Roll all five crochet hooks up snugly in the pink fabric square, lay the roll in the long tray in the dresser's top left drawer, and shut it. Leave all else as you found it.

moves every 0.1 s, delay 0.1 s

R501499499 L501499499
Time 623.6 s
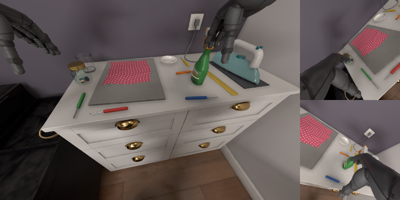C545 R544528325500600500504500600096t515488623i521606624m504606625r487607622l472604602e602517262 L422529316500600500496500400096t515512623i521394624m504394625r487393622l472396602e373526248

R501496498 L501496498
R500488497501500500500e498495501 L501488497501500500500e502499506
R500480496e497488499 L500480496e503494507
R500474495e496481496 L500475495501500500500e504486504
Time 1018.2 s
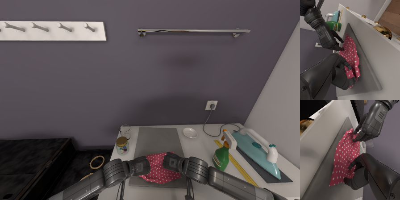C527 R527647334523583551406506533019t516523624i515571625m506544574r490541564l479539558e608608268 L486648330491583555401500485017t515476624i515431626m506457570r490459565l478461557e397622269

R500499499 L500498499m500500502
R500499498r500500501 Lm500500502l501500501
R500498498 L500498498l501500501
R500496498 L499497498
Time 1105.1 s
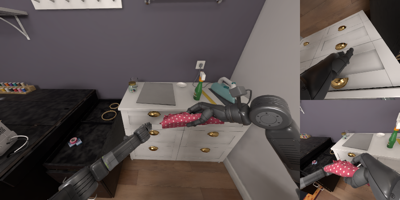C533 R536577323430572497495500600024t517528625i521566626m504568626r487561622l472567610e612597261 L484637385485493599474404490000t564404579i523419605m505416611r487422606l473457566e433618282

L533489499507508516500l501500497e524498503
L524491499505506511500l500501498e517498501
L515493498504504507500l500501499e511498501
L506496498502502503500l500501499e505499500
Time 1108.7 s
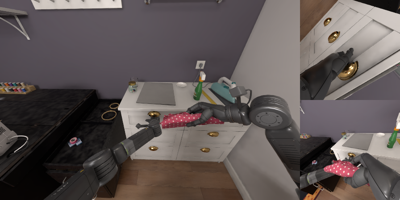C533 R536577323430572497495500600024t517528625i521566626m504568626r487561622l472567610e612597261 L501631400504479598500402479000t564404579i523419605m505416611r487422606l477463554e450605292

L499498499e501501499
hold
hold
L499499499
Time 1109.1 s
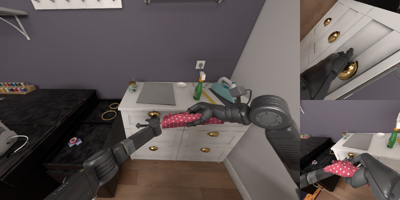C533 R536577323430572497495500600024t517528625i521566626m504568626r487561622l472567610e612597261 L501631400504480598500402480000t564404579i523419605m505416611r487422606l477463554e450605292

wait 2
L499494498
L499489497
L499486498
L499487498
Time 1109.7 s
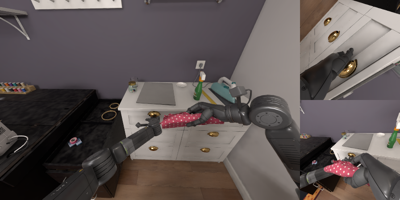C533 R536577323430572497495500600024t517528625i521566626m504568626r487561622l472567610e612597261 L501629399504479598500402479000t564404579i523419605m505416611r487422606l477463554e449604292

L498491499
hold
L499498499
hold
L499498498
L499498494
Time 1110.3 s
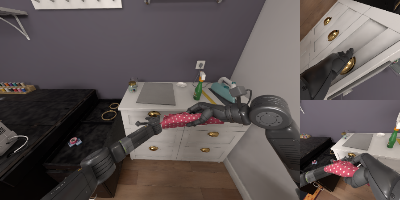C533 R536577323430572497495500600024t517528625i521566626m504568626r487561622l472567610e612597261 L501626399504479598500402479000t564404579i523419605m505416611r487422606l477463554e448604293

L499499487
L499499476
L499500464
L498500451
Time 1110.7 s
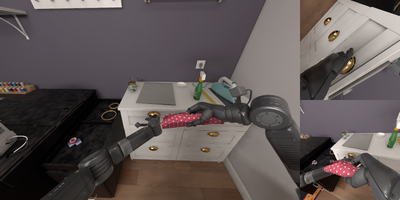C533 R536577323430571496495501600024t517528625i521566626m504568626r487561622l472567610e612597260 L500625395504478597500402478000t564404579i523418606m505416611r486420607l477463554e445606291

L498500445
L498500445499500500500
L498500448
L498500449
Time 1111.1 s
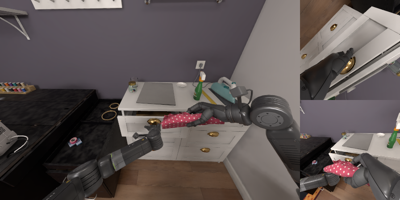C533 R536577323430572497495500600024t517528625i521566626m504568626r487561622l472567610e612597261 L500626375504478598500402478000t564404579i523419605m505416611r486421606l477463554e435615285

L498499448
L497499447
L497500447
L498500448
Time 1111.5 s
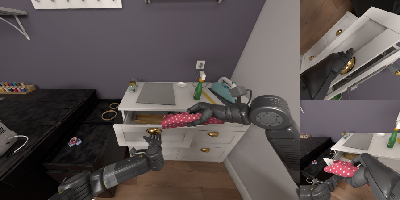C533 R536577323430572496495500600024t517528625i521566626m504568626r487561622l472567610e612597261 L500626356504479598500402479000t564404579i523419605m505416611r486421606l477463554e429621278

L498500448
L498499447
L497499447
L498500447
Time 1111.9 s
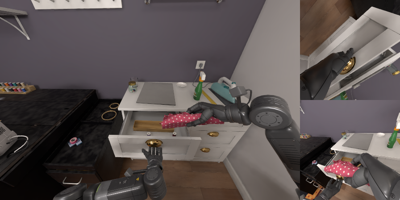C533 R536577323430572496495500600024t517528625i521566626m504568626r487561622l472567610e612597261 L499626335504478598500402478000t564404579i523419605m505416611r486421606l477463554e427627270

L498500448
L498500448
L498500449
L498499456
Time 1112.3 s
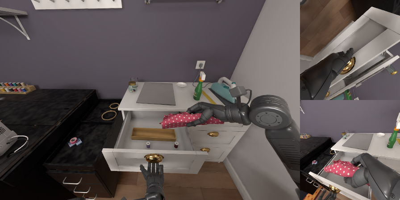C533 R536577323430572496495500600024t517528625i521566626m504568626r487561622l472567610e612597261 L498626312504478598500402478000t564404579i523419605m505416611r486421606l477463554e427632262

L498499465
L498500476
L499500483
L499499491
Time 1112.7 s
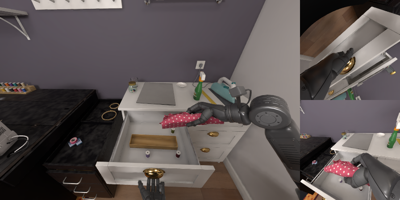C533 R536577324430572497495500600024t517528625i521566626m504568626r487561622l472567610e612597261 L497626297504479598500402479000t564404579i523419605m505416611r486421606l477463554e428635256

hold
hold
hold
Re506493497
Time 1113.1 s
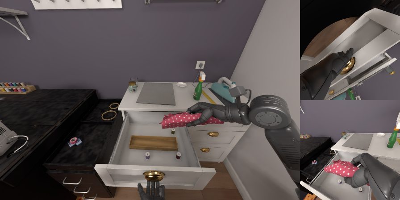C533 R536577324430572496495500600024t517528625i521566626m504568626r487561622l472567610e612597261 L497626295503478598500402478000t564404579i523419605m505416611r486421606l477463554e429636255

Re516480492 L500500497
Re522471488
Re521469487
Re518469488
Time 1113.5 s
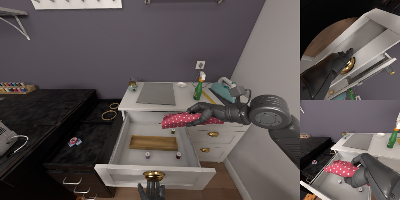C533 R536577324430572496495500600024t517528625i521566626m504568626r487561622l472567610e618590258 L497626295503478598500402478000t564404579i523419605m505416611r486421606l477463554e429636255

Re515470490
Re512472491
Re510473491
Re508475492
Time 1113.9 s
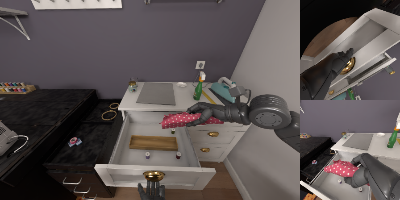C533 R536577324430572496495500600024t517528625i521566626m504568626r487561622l472567610e624578254 L497626295503478597500402478000t564404579i523419605m505416611r486421606l477463554e429636255

Re507477493
Re505478494
Re504478494
Re503480495
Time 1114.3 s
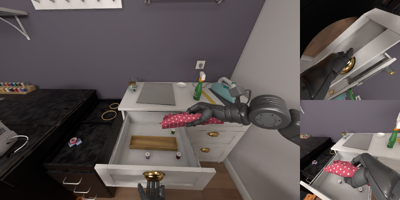C533 R536578324430571496495500600024t517528625i521566626m504568626r487561622l472567610e627568251 L497626295503478597500402478000t564404579i523419605m505416611r486421606l477463554e429636255

Re503482495
Re502484496
Re501483496
hold
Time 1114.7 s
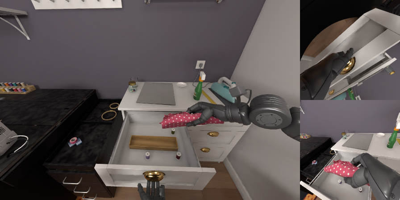C533 R536577324430571497495500600024t517528625i521566626m504568626r487561622l472567610e628559249 L497626295503478598500402478000t564404579i523419605m505416611r486421606l477463554e429636255

hold
hold
hold
hold
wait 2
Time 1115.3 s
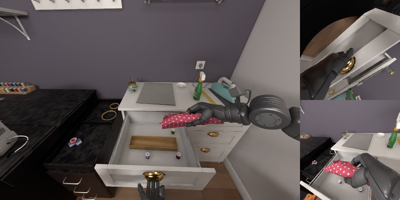C533 R536577324430572497495500600024t517528625i521566626m504568626r487561622l472567610e629557249 L497626295503478598500402478000t564404579i523419605m505416611r486421606l477463554e428636255

hold
R492505505
R485511512
R480516517500501499500
R478517518
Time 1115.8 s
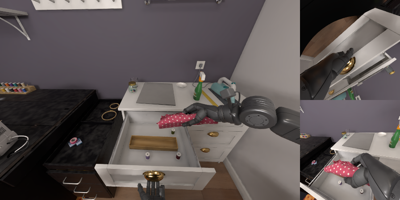C533 R532581327430572496495500600024t517528625i521566626m504568626r487561622l472567610e627558253 L497626296503478597500402478000t564404579i523419605m505416611r486421606l477463554e428636255

R477519519500502499500
R477519520
R476519519501501499500
R477519519501501499500
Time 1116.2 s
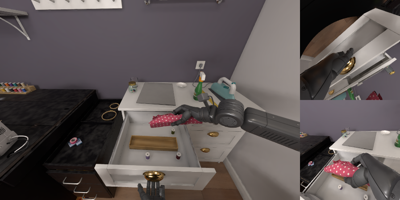C533 R522590336431573498497501600024t517528625i521566626m504568626r487561622l472567610e621560265 L497626295503478598500402478000t564404579i523419605m505416611r486421606l477463554e429636255

R477519520e480506525
R477518520500502499500
R477518520
R478519519501501499500
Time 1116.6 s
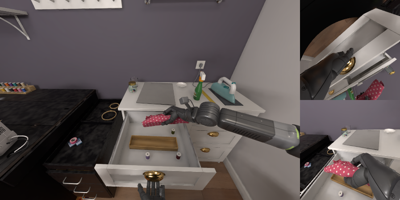C533 R513599345432574499499501600024t517528625i521566626m504568626r487561622l472567610e612563275 L497626295503478598500402478000t564404579i523419605m505416611r486421606l477463554e429636255

R478520519501501499500
R479520518
R483521515500501499500
R488522512
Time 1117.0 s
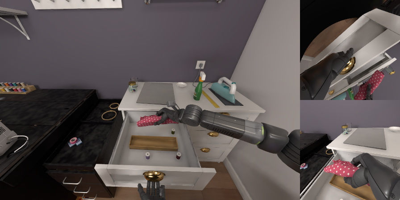C533 R504608354433574499499500600024t517528625i521566626m504568626r487561622l472567610e602568284 L497626295503478598500402478000t564404579i523419605m505416611r486421606l477463554e429636255

R492523510501501498500e487510508
R495524508e489509506
R496524507500501498500
R496525507
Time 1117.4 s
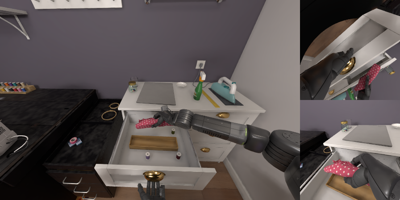C533 R501619358435576500500500600024t517528625i521566626m504568626r487561622l472567610e597573287 L497626295503478598500402478000t564404579i523419605m505416611r486421606l477463554e429636255

R497525507500500498500
R497524506
R497520506501500499500
R498516504501500499500
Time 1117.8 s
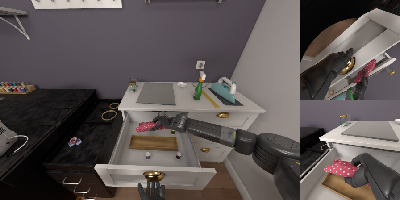C533 R500630361437577500500501600024t517528625i521566626m504568626r487561622l472567610e592578289 L497626295503478598500402478000t564404579i523419605m505416611r486421606l477463554e429636255

R499508502
hold
hold
hold
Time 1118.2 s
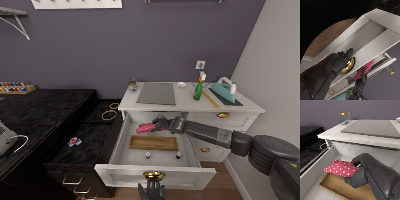C533 R499634363437578500500500600024t517528625i521566626m504568626r487561622l472567610e590581289 L497626295503478598500402478000t564404579i523419605m505416611r486421606l477463554e429636255

hold
hold
R499498499
R499497498
hold
R499498499
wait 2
